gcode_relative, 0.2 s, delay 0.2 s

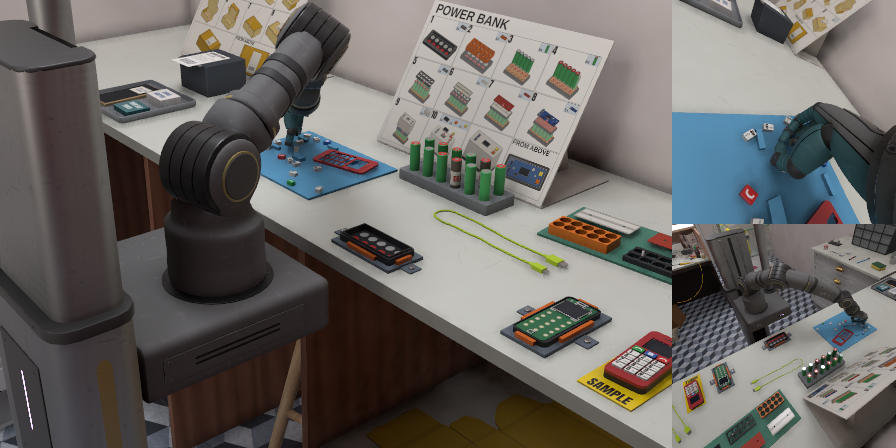R 487 425 12, -14 14 -98, 70 71 0, 0, tips 15 31 91, 16 45 92, 5 37 58. Base. Camera -480 -923 640, 56 70 -44, 78 -63 0

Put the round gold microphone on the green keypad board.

G91 G1 X-0.3 Y-6.0 Z4.1 A0.0 B0.0 C-0.9 S0.0
